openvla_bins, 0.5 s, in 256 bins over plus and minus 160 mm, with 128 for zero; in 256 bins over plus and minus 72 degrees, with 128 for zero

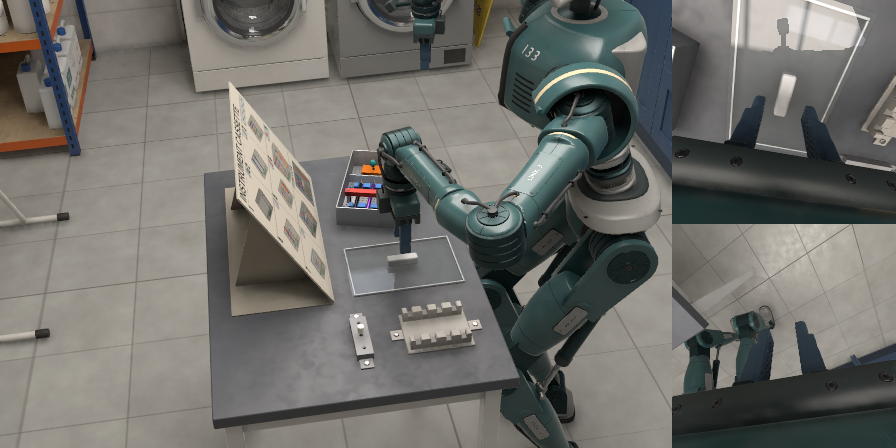R 214 -389 2178, 6 79 61, 17 -61 78, 26. L 127 28 1740, 6 80 60, 15 59 -79, 42. Base. Camera 1968, -5 -80 -60

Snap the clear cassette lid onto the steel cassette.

128 128 128 128 128 128 61 129 137 134 128 129 129 97 128 128 128
